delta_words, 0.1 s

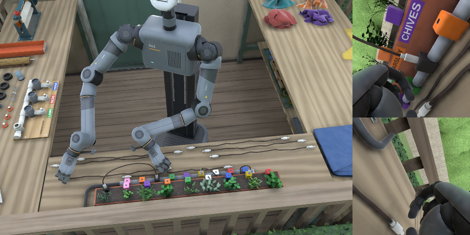R -608 1381 686, -56 81 -13, -7 -20 -98, 5, tips 17 31 107, 25 62 108, 6 44 75, -13 40 67. L -86 1383 740, 58 82 0, -30 21 93, 6, tips 18 -31 107, 25 -63 109, 6 -44 74, -13 -40 66. Base. Camera 1412, -2 80 61, 100 3 0

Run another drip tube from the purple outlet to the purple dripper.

R right 1 down 14 close 4t501505498i500496498m500500498r500500498 L left 2 down 14 tipaway 0 close 5t501495498i500505498m500500499r500500498 B500500500
